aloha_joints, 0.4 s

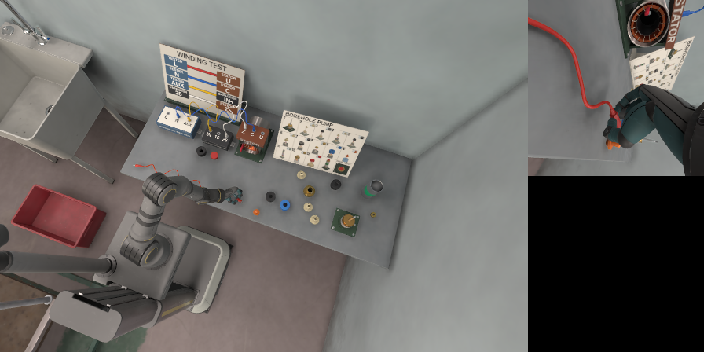R joints 10 44 -9 127 44 -41 -55, 404 -232 31, -18 -59 -79, 94 -33 2, 3, tips 15 28 90, 16 48 92, 6 38 53. Torso joints 595. Base. Camera 127 -429 1416, 30 9 -95, 34 -94 2
[0.175, 0.761, -0.155, 2.209, 0.771, -0.707, -0.955, 0.03, 0.015, 0.028, 0.090, 0.016, 0.048, 0.092, 0.006, 0.038, 0.053, 0.595, 0.000, 0.000, 0.000]

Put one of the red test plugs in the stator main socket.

[0.255, 0.548, -0.123, 2.198, 0.788, -0.545, -0.815, 0.01, 0.015, 0.032, 0.088, 0.016, 0.043, 0.089, 0.006, 0.038, 0.053, 0.596, 0.000, 0.000, 0.000]
